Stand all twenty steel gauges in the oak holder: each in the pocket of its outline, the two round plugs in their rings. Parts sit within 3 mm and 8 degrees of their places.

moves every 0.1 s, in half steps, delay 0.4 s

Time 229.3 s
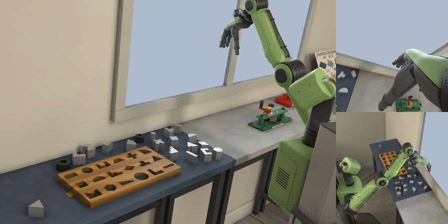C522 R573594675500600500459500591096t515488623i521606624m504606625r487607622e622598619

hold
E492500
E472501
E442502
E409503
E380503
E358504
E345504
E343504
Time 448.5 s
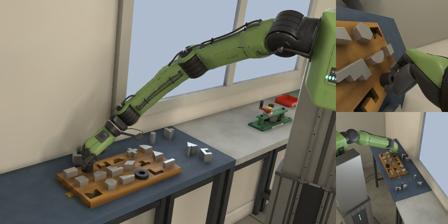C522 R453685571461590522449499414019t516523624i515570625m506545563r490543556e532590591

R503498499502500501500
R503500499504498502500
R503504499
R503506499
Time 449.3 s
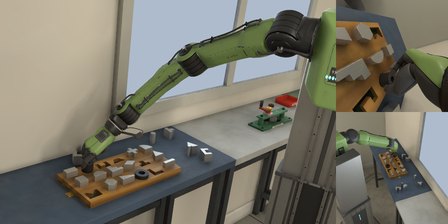C522 R453685571461589523450500414019t516523624i515570625m506545563r490543556e532589591

hold
R501498503
R500498500
R501500498
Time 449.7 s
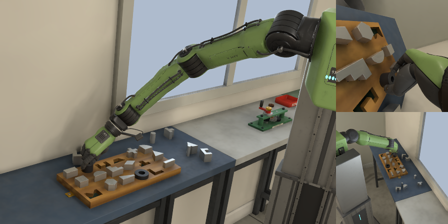C522 R453686571461589523450500414019t516523624i515570625m506545563r490543556e532590591

R503500499
R504498502
R502498501
R498500499t500518495
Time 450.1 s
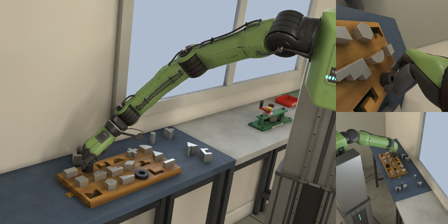C522 R453686571461589523450500414019t516523624i515570625m506545563r490543556e532590591

hold
R502500501
hold
R503502499
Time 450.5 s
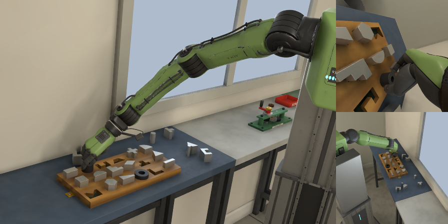C522 R453686571461589523450500414019t516523624i515570625m506545563r490543556e532590591

hold
hold
hold
R502504501499500502500t503518496
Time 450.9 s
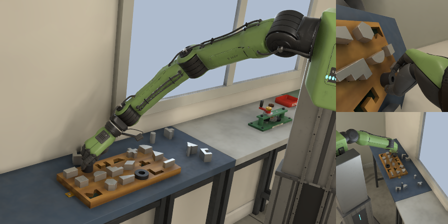C522 R453686571460589523450500414019t514524624i515571625m506545563r490543556e533590591

R502510501
R502510501
R504510502499500502500
R504508500t506517496
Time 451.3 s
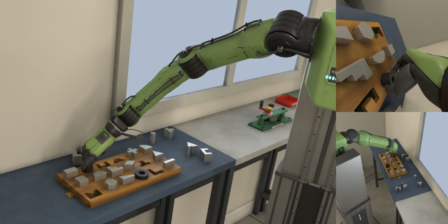C522 R453686571460589523450499414018t514524624i515571625m506545563r490543556e533591590

hold
hold
R503494499501500498500
R500486500
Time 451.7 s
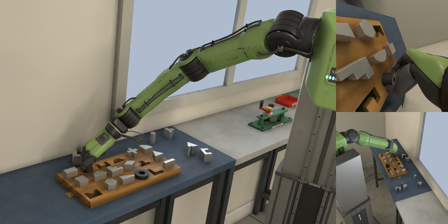C522 R453688571459588522450499414018t512525624i515572625m506545563r490543556e534593590

R500484500501500498500
R500484500501500498500
hold
hold
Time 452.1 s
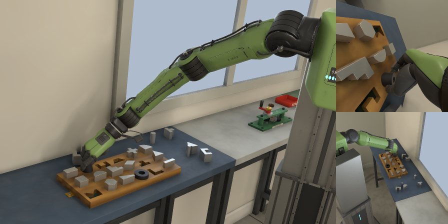C522 R453686571460589523450499414018t515524624i515571625m506545563r490543556e533591590

hold
R498484499502500496500
R498468499503500493500
R496456498505502489500
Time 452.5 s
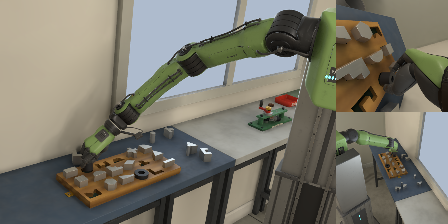C522 R453685572461589523450501414019t517524624i515571625m506545563r490543556e532589591

R496454498506508490500
R494472493508518497500t499517496i502481495
R494492493508528508500
R493502495505532513500
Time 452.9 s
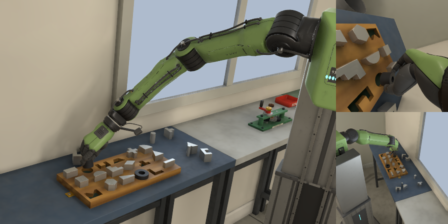C522 R452679572465590525449504414019t518524624i515571625m506545563r490543556e528581592

R494502498505534515500
R498504499506534516500
R500502496506534516500
R502502494505534515500
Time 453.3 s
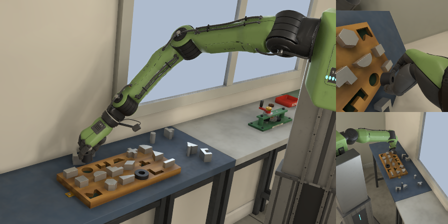C522 R451676571468588536435507425019t516523624i515570625m506545563r490543556e525576591

R504502495505534513500
R505500498506534511500
R506498496505534509500
R507498494505534509500
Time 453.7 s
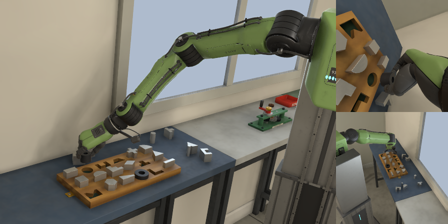C522 R451677571469583545419502441019t516523624i515570625m506545563r490543556e527581591

R507496494504530506500
R506494496505524504500t500518495
R505496498503516503500
R503498499502508501500
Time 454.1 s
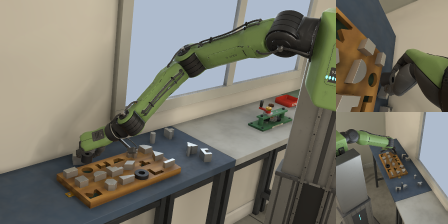C522 R452677571476579557406496466019t516523624i515570625m506545563r490543556e531592588

hold
hold
R501508498499500497500
R499520497500500496500
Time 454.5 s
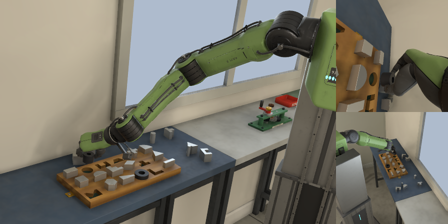C522 R453677570482577561403495478019t516523624i515570625m506545563r490543556e532595585

R498528499499500493500t499518495
R498528499498500495500
R500524500498500495500
R500518500
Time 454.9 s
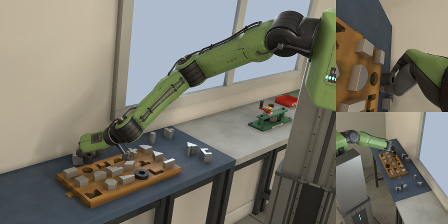C522 R453678570483577561402496479019t516523624i515570625m506545563r490543556e532596584

R500512500499500497500
R500508500
R501504498
R500500496
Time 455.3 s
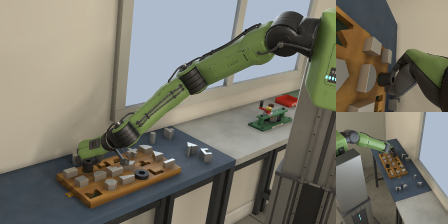C522 R453684570487579560402500479019t515523624i515570625m506545563r490543556e533602580

R503500499
R503500503
R501498503
R496498498
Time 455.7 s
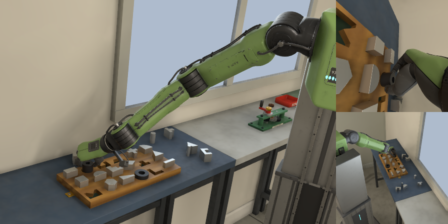C522 R453686570488579560402501479019t515523624i515570625m506545563r490543556e534603579

R500498496500500500500
R506500496
R504500502
R498498504
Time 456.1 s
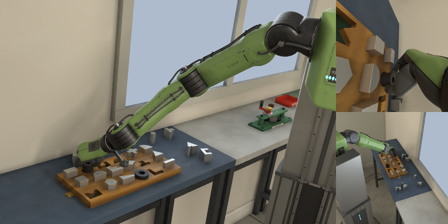C522 R453686571488579560402501479019t514523624i515570625m506545563r490543556e534603579

R498498499
R500498494
R503500497
R506500502
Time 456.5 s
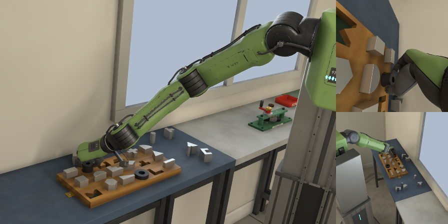C522 R453686571488579560402501479019t514523624i515570625m506545563r490543556e534603579

R501498503
R496500498
R500500496
R506498496
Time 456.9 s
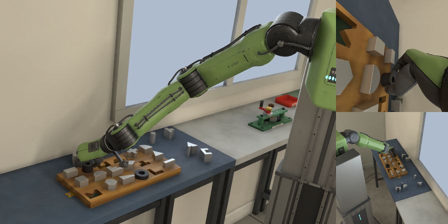C522 R453686570488579560402501479019t514524624i515570625m506545563r490543556e534603579

R504498500
R501500503
R500502500
R501502498
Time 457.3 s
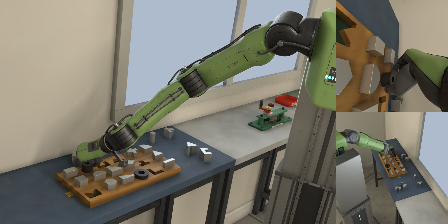C522 R453686570488579560402501479019t514524624i515570625m506545563r490543556e534603579

R501502498500500500500t503518496
hold
hold
hold
